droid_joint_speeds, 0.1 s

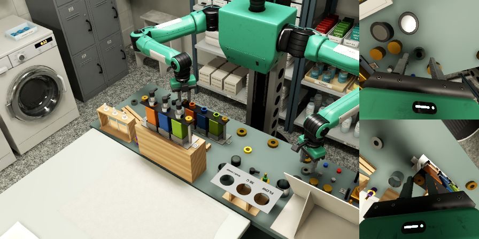R joints 86 30 -81 107 -91 97 -154, 533 -79 134, 0 1 -100, -78 63 1, 31. L joints 107 81 -118 104 -90 78 -7, 498 521 48, 1 0 -100, -50 -87 0, 52. Torso joints 619. Base. Camera 1535 810 1162, -56 -52 -65, -64 77 -7

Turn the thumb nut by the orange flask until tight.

[0.00, 0.00, 0.00, 0.00, 0.00, 0.00, 0.00, 0.72, 0.00, 0.00, 0.00, 0.00, 0.00, 0.00, 0.00, 0.53, 0.000, 0.000, 0.000, 0.00]
